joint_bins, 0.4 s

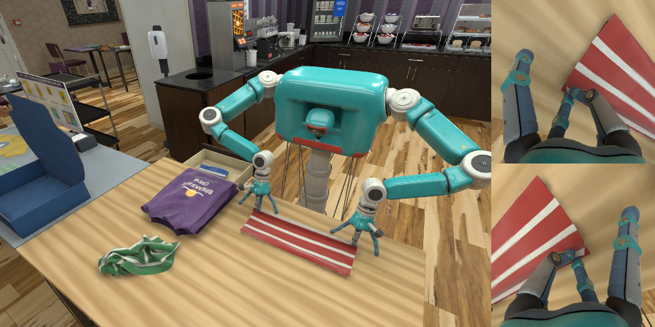R joints 63 40 -88 111 -131 71 82, 400 -129 835, 26 5 -97, -95 -16 -26, 0, tips 0 -3 124, 85 0 118, 0 4 127, -76 0 122. L joints 48 60 -77 119 -133 67 69, 391 254 834, 26 -4 -97, 96 -12 26, 0, tips 0 1 122, 75 0 122, 0 -6 128, -83 0 119. Torso joints 509. Base. Camera 1112 249 1590, -71 -44 -55, -51 86 -2

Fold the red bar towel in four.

129 129 123 131 125 123 123 0 128 128 128 128 128 128 128 128 128 128 128 128 127 130 126 130 127 124 120 0 128 128 128 128 128 128 128 128 128 128 128 128 128 128 128 128
